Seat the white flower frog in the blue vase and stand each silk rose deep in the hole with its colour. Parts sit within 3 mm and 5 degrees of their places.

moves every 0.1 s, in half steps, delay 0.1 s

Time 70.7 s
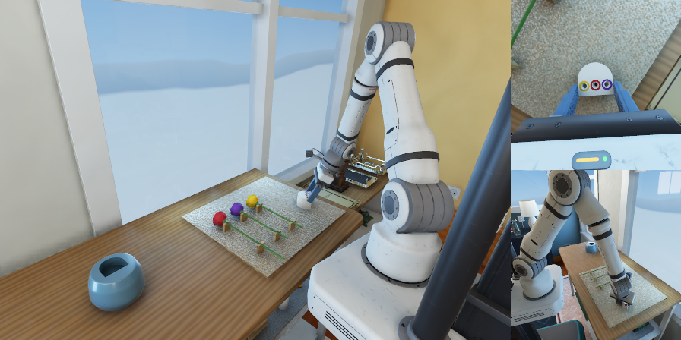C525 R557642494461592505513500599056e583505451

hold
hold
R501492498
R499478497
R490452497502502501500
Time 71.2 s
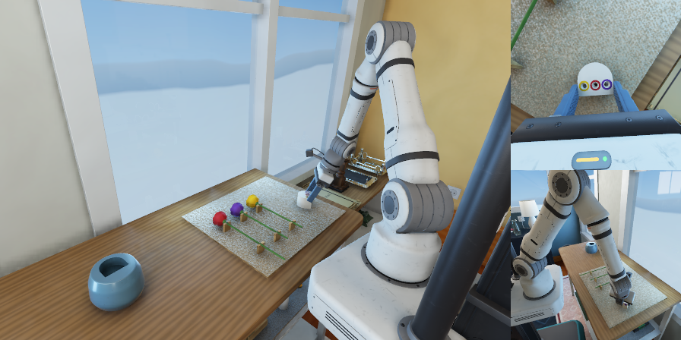C525 R557641494461592505513500599056e583505450

R481432494502504501500
R462420486500506500500
R445422476500508500500
R426434468500510500500
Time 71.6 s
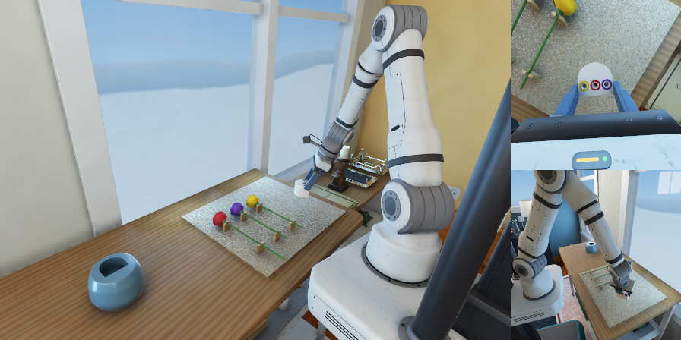C525 R551626492462592507517500599056e582497439

R414446460499510502500
R407460454499510502500
R406470452499510502500
R407476448499508502500
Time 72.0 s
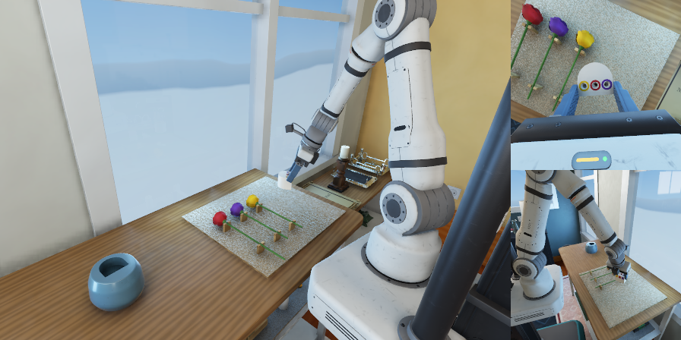C525 R533615484462592510524500597056e576490424

R406482445499508502500
R407486442500510500500
R408488440500510500500
R408490438499510502500
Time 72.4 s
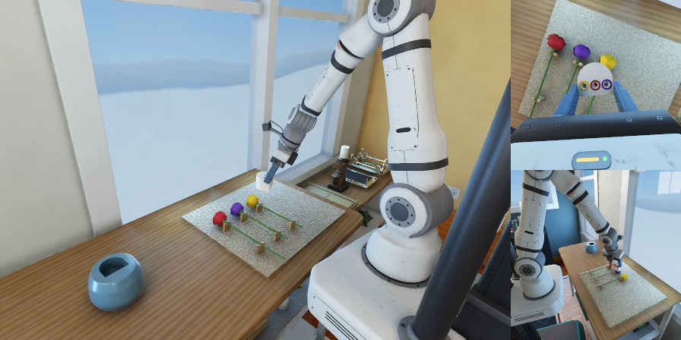C525 R513612472463592512531499595056e570488415

R411492437499510502500
R411494435499508502500
R412496433500508500500
R413498431500510500500
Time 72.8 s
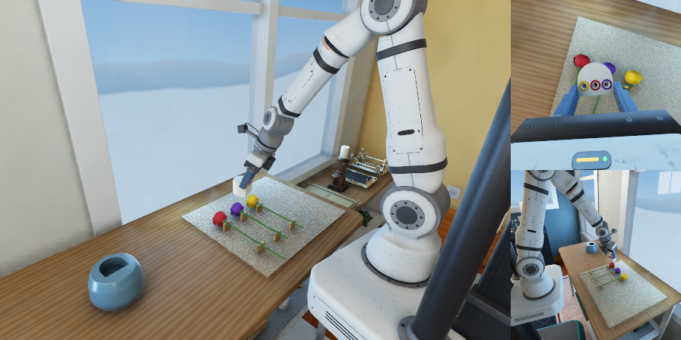C525 R494610458464592515537500593056e564487409

R413500429499510502500
R416500428499510502500
R418500426499510502500
R419502424498510499500
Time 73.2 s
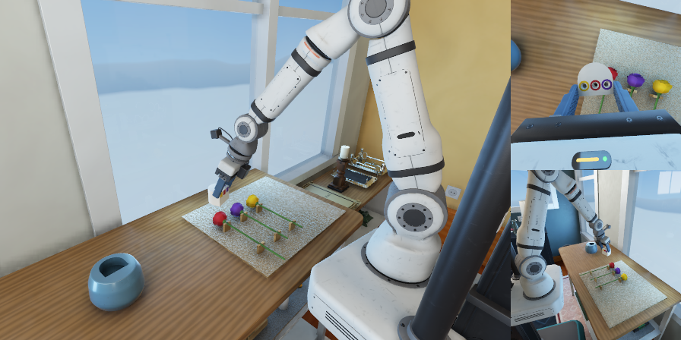C525 R474610441465592518544499590056e553490403

R419504422498510499500
R421504423499512502500
R424504422499512502500
R424504420499510502500
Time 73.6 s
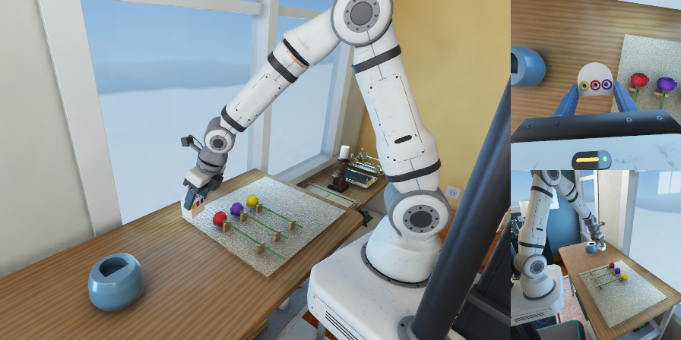C525 R457610425466592520551500586056e543493397

R425506418499510502500
R426508416499510502500
R428508417500510500500
R428508417500508500500
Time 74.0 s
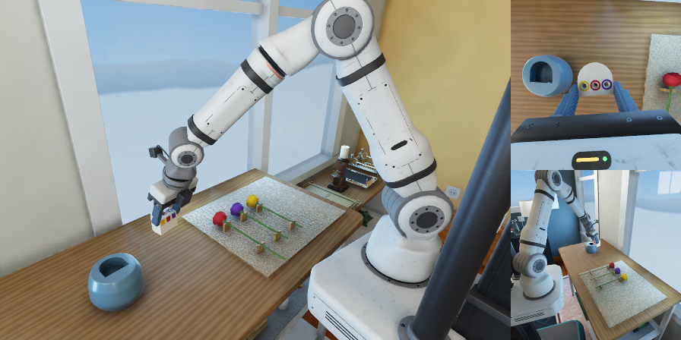C525 R443611409468592522556500583056e535498391

R427510418499508502500
R428512421499508502500
R434514429500508500500
R448512446500506500500
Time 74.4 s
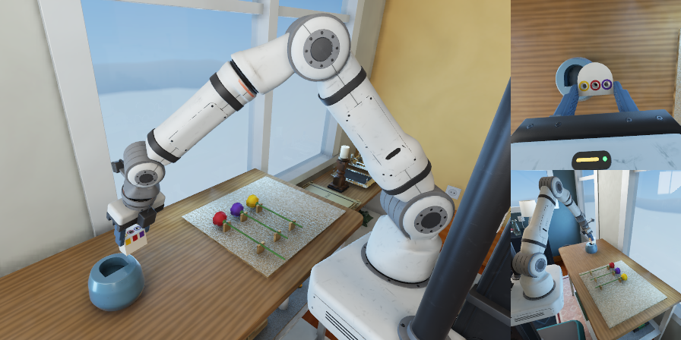C525 R428614392469592524561500579056e524506383

R466508466499504502500
R484504484
hold
hold
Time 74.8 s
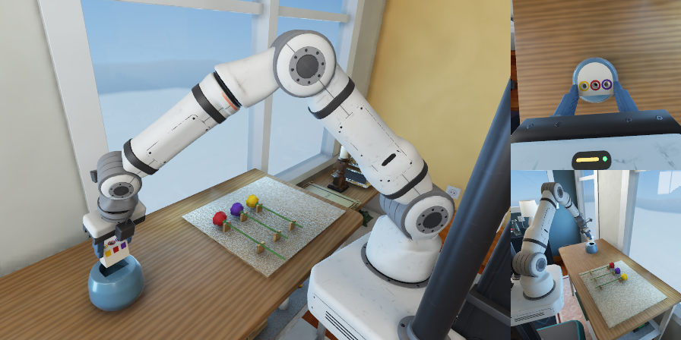C525 R422615386470592525563500577056e518512379

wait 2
R500504500
R497508501502502501500
R496514501
R494520500500502500500
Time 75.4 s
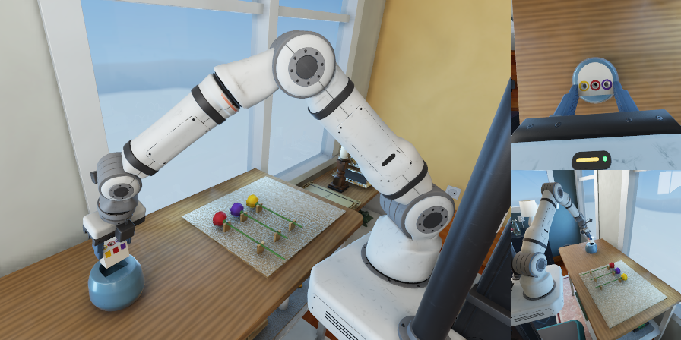C525 R421616386470592525564500577056e517512379

R494524500500502500500
R495524503
R497524501500502500500
R498522499
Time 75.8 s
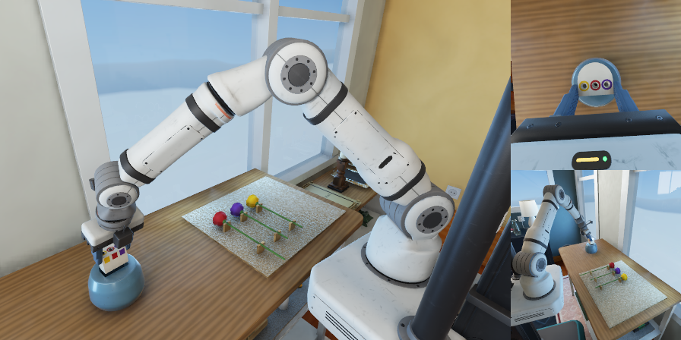C525 R420621387470592526565500576056e514516378

R498522499
R501522498
R502522501
R502520501
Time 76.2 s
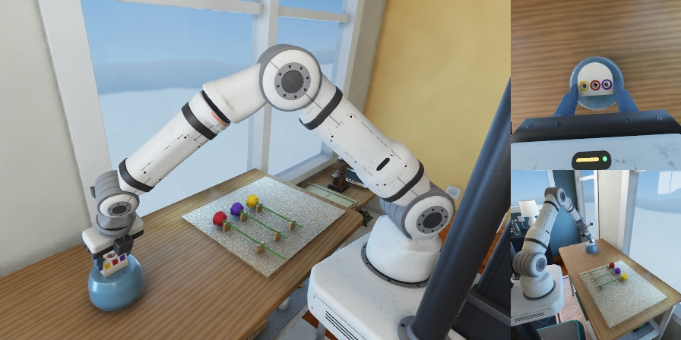C525 R420625386471592526565500576056e512517378

R500516500
R500510500
hold
hold
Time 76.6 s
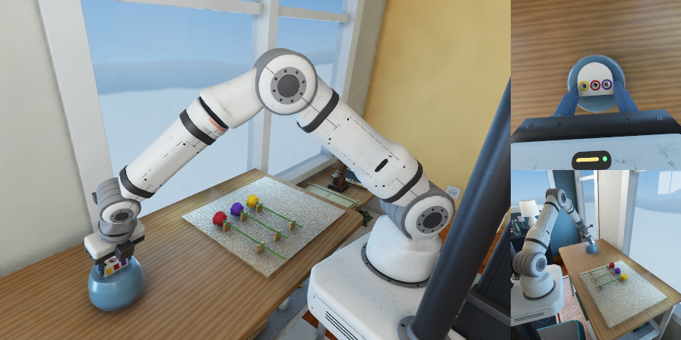C525 R420628386470592525565500576056e511519378

R500504500500500500518
hold
hold
hold
hold
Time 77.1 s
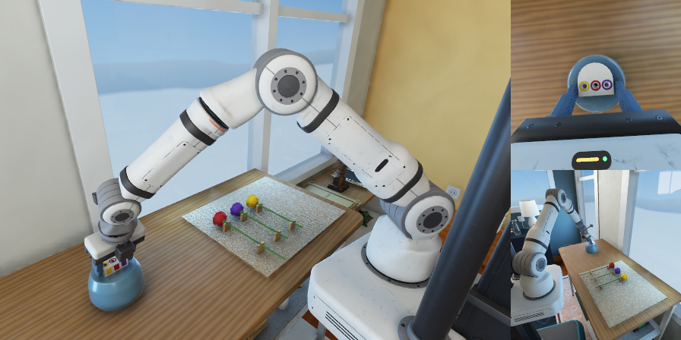C525 R420629386470592526565500576067e511519378

hold
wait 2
R503492499
R508482496
R521466498503498499500
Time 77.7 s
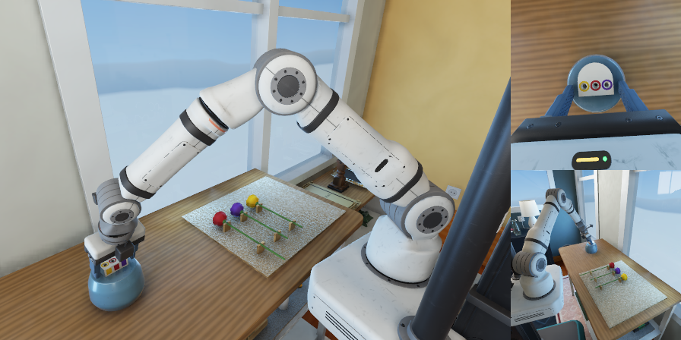C525 R420628386470592526565500576074e511519378

R537456508503498497494
R562460524506496495500
R582472540507494492490
R593486552509494490500
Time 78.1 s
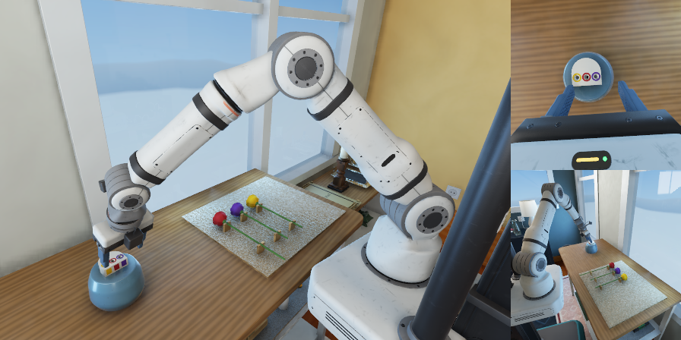C525 R427620388471592527564497577068e518511379

R595494559510496488496
R596502561508496488500
R596504561506496487495
R596506561506498487500
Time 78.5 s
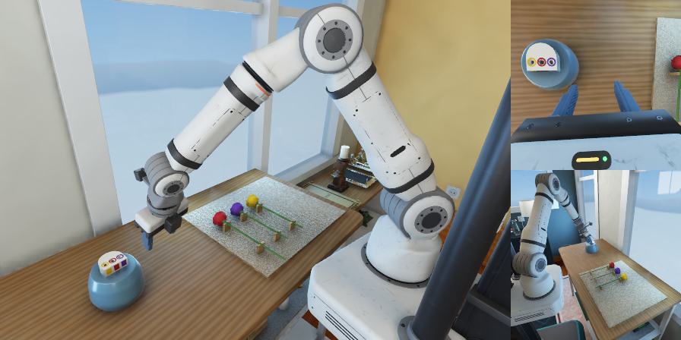C525 R447618400477592532560488579060e529501383

R594506561506498487496
R594508561506500487500
R596510561506500487495
R594512561506502487500
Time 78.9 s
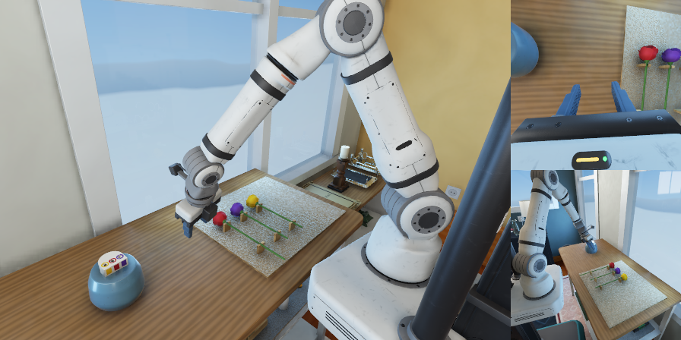C525 R467619413484592535557480579051e538496389

R594512563504502487496
R594514563502504486500
R594516561502506486495
R592518560502508488500
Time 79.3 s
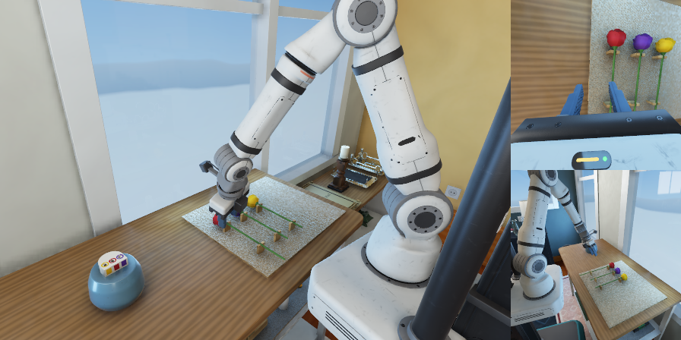C525 R487621426493592538556472578042e545492394

R592520560502508488496
R592522562500510487500
R592524562498510487496
R590528560497512489500
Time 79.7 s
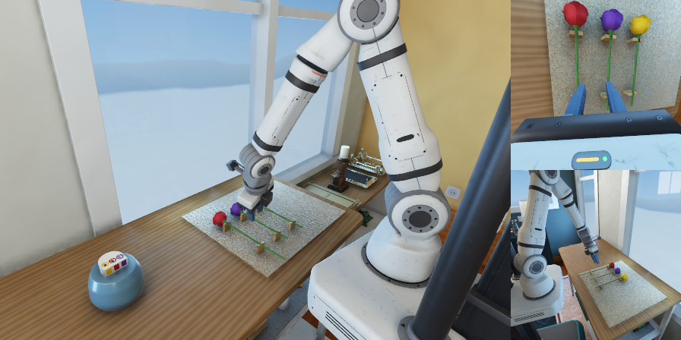C525 R506625439503592538558467575033e549491400

R588532559497514489496
R581540557495514488500
R572546550494512486500
R551540537495508490500
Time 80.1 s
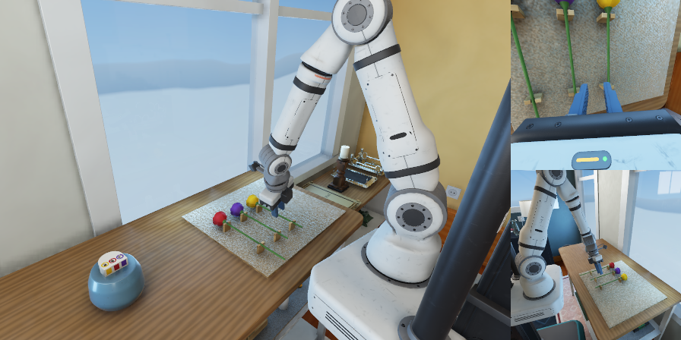C525 R525631451514593534562464570025e549493411

R531530522498506493500
R513516511
R503508503501500498497
R500502500500500500497
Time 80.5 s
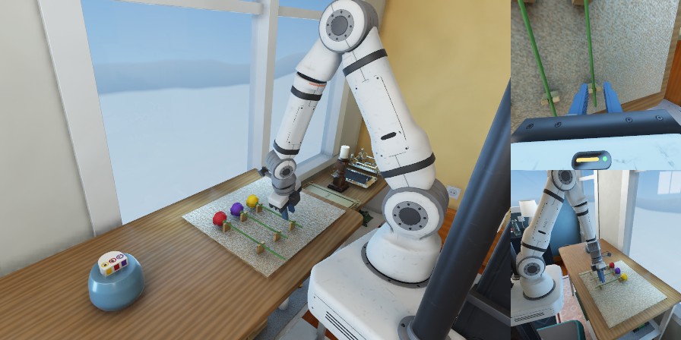C525 R533637457521593531563463568025e546497418

hold
hold
hold
R499510502
R499518504
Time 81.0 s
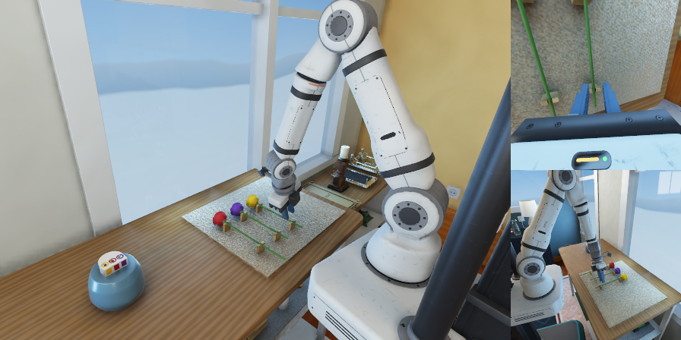C525 R533637457521593531563463568022e546497418

R500530508
R501536511500502500500
R501534509
R500524506
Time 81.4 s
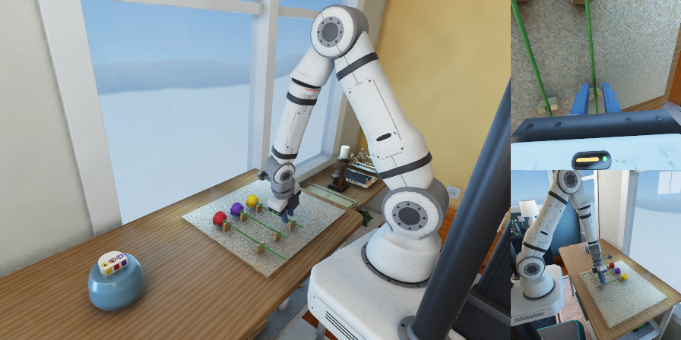C525 R533642459522593531563463568022e543500422

R499512502
hold
hold
R500502500500500500478
hold
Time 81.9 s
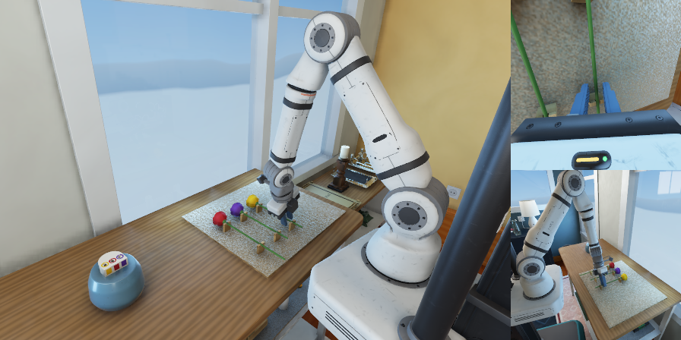C525 R532645459522593531564463568022e541503424

hold
hold
hold
hold
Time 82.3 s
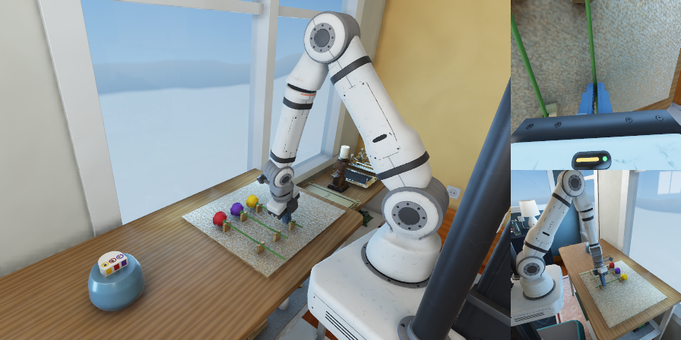C525 R532645459522593531564463568005e541503424

hold
hold
R503494499
R500482500499500502500
R494466498500502506500
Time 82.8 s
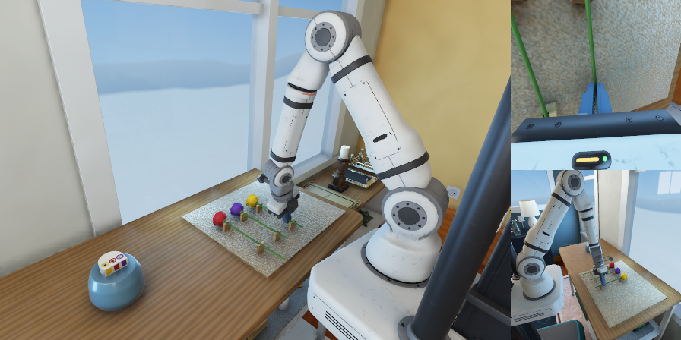C525 R532644459522593531564463568004e541502424

R488454498498504514500
R473446494497502524500
R460446487496502532500
R444452478495498536500
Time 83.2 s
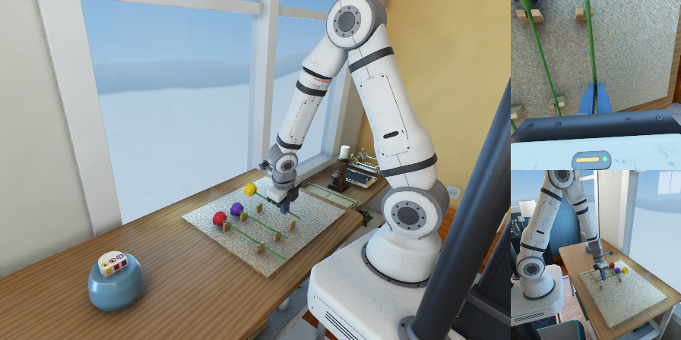C525 R528634459510595529569472567004e550495418

R434460471497494537500
R423464463497490537500
R417468457497486537500
R414472452498484539500
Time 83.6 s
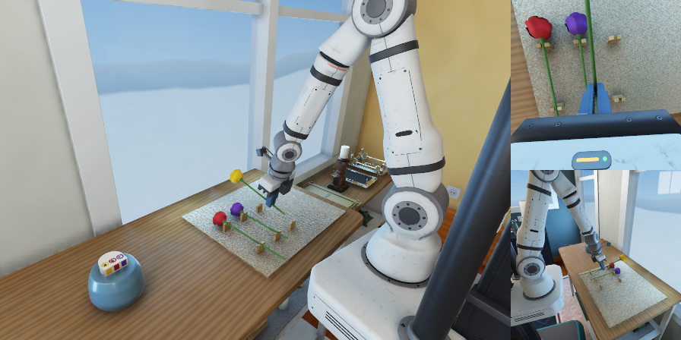C525 R514624452484595526570493571004e559489409

R412476445499484537500
R408480438499482537500
R405482435499482535500
R404484430499480535500
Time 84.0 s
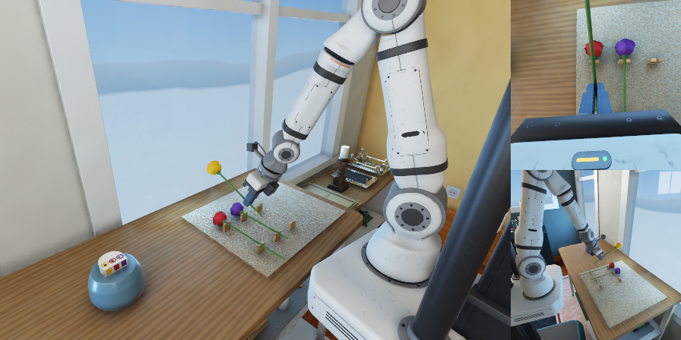C525 R493617439453586521559512580004e560487403

R404484426502480534500
R404484424506480533500
R404484424511482533500
R407486423515484532500
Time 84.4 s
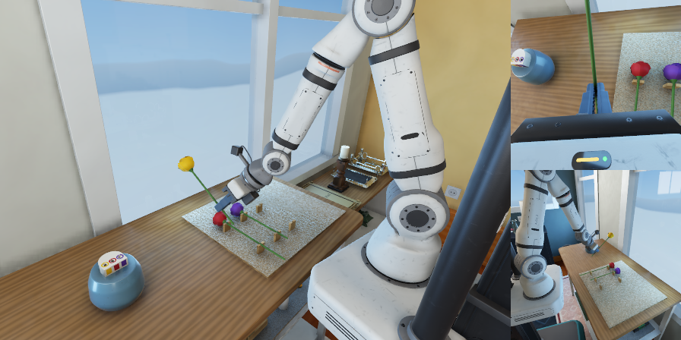C525 R475613426434573517545521587004e555488400

R409486423520486531500
R413486424525488529500
R416488428528492525500
R423490432530496524500
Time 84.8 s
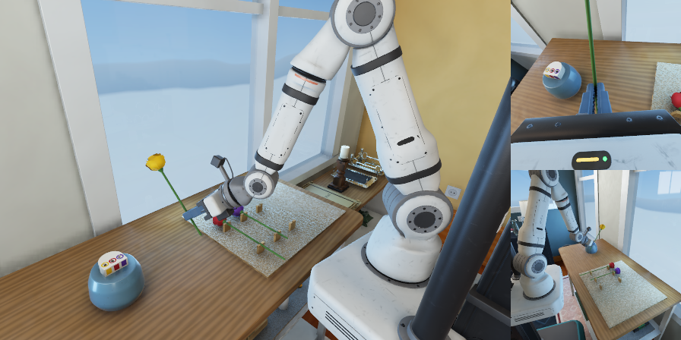C525 R456610410419555520533515593004e544493394

R428490436533498523500
R432490441533502521500
R438492445534506519500
R443494449534510519500
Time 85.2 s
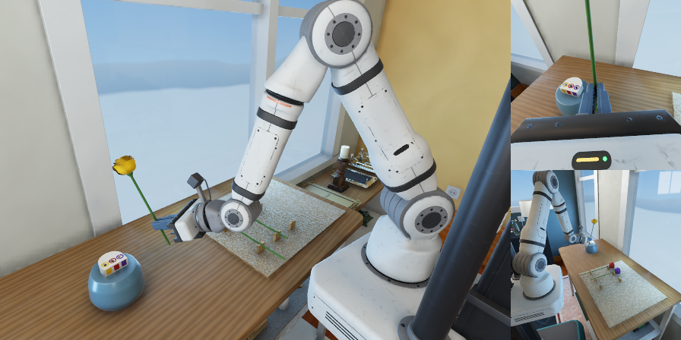C525 R441607397412536531532498595004e531500383

R445494454533514516500
R448494459531518516500
R451496462531520516500
R454498465529524515500
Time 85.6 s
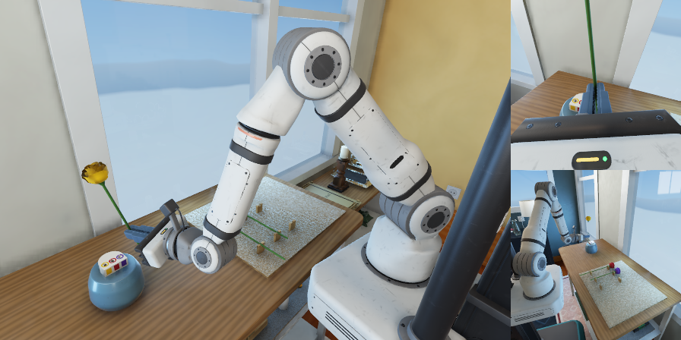C525 R430605388413516547544481588004e520511370

R457500470526526512500
R460500475521530513500
R460502479519532512500
R461504484515532511500
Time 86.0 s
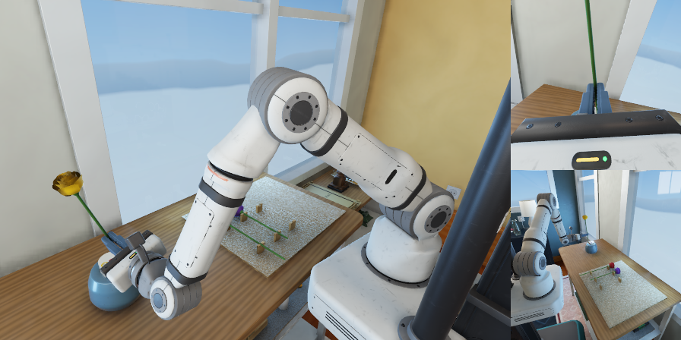C525 R421605381424498565563471572004e511524359

R465508491511534512500
R470510501509534511500
R475512507505532510500
R482510511502526507500
